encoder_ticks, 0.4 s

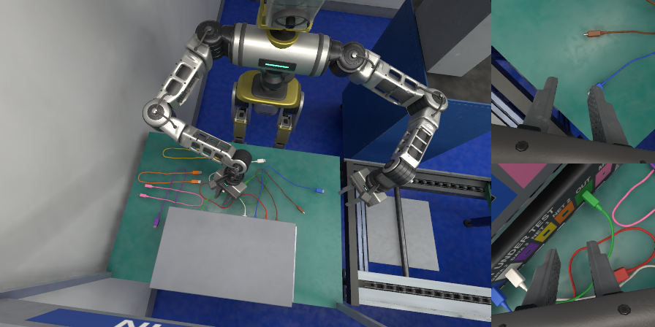R joints 77 27 -94 100 47 -92 109, 502 -124 123, 44 -27 -86, -54 -84 -1, 30. L joints 60 73 -59 106 91 -77 -25, 444 314 190, 19 -28 -94, -82 -57 0, 34. Torso joints 455. Base. Camera 667 -42 971, -35 -1 -94, -14 99 4
2922,2351,979,3186,2584,1004,3292,30,2730,2875,1382,3252,3084,1176,1759,34,455,0,0,2048

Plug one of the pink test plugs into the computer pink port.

2912,2492,998,3209,2612,962,3384,30,2730,2875,1382,3252,3083,1176,1760,34,455,0,0,2048
